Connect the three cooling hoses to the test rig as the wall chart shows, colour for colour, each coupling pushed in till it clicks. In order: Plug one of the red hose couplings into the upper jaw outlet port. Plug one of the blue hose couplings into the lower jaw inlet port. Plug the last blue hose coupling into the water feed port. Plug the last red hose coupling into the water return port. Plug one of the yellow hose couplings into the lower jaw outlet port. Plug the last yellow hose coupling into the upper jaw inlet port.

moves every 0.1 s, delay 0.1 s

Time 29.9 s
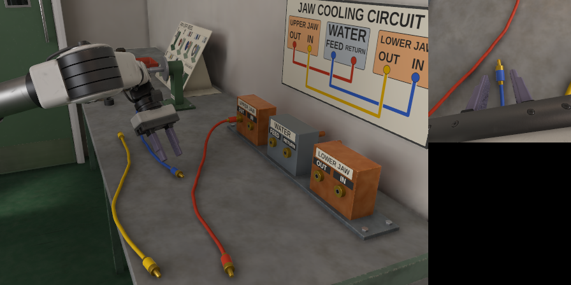C523 R474605472540580455425500434036e448537411

R508511493500506500500
R508517493500507500500
R505520495500506500500e502505504
R502519498500504500500e500498507
R501514499e499495506
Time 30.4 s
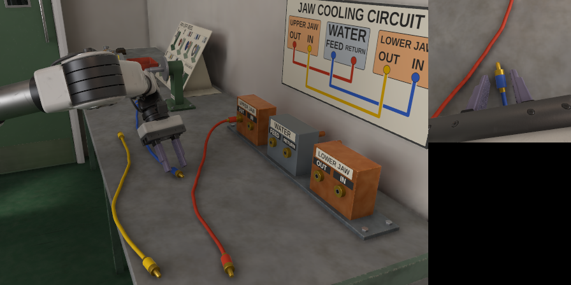C523 R477613470535580451419500442036e449540412

R500507500
hold
hold
R500502500500500500464
hold
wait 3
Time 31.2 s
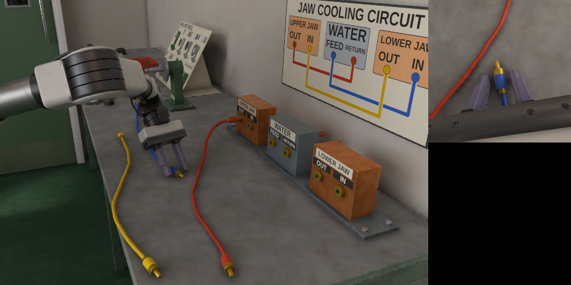C523 R477615470535580451418500442036e449538414

hold
hold
hold
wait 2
R503494498501499501500
R506484495501498501500
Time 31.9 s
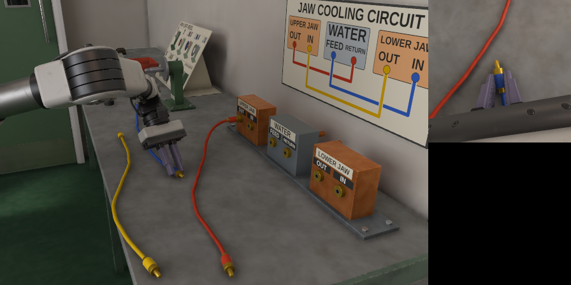C523 R476615470535580451418500442016e449538414

R512471490500494500500
R517464486500489500500
R524466481500484500500
R529474477500482500500e488491461
R533483474500481500500e490506456
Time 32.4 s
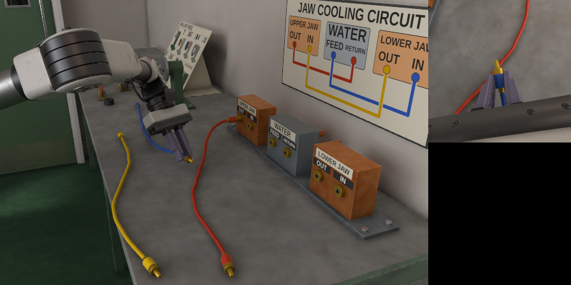C523 R484601464542580457428500430016e444529403

R535491472500481500500e491516455
R536496471500481499500e490520456
R536499471500481499500e487515460
R536500471500481499500
R535499472500481500500
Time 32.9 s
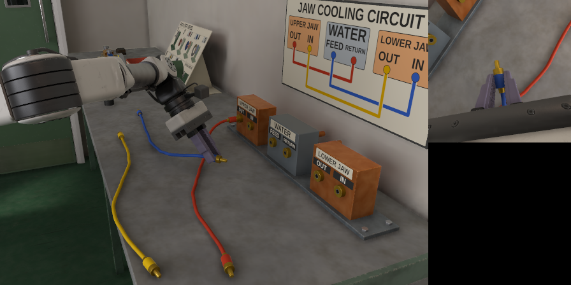C523 R503596449554580475457500410016e438535380

R535499472500481500500
R536499471500481499500
R536499471501481499500
R535499471501481500500
R535500472500481500500
